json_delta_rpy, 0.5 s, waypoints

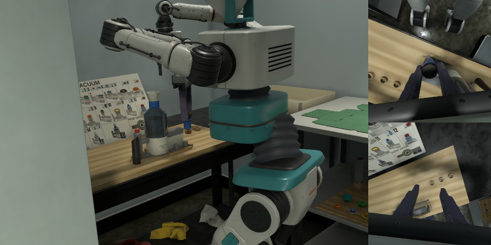R 505 -155 290, 0 0 -100, -67 -74 0, 52. L 316 -20 148, 0 0 -100, -31 95 0, 36. Base. Camera -576 1148 512, 59 -76 -25, -80 -60 -6

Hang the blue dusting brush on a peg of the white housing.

{"right": {"position": {"x": 0.0, "y": 0.1, "z": 1.2}, "rotation": {"roll": -0.1, "pitch": -0.2, "yaw": -0.4}}, "left": {"position": {"x": 0.0, "y": 0.0, "z": -25.0}, "rotation": {"roll": -0.3, "pitch": -0.2, "yaw": -0.1}, "grip": 0.00}, "base": {"forward": -0.2, "left": 0.0, "turn_left": 0.0}}
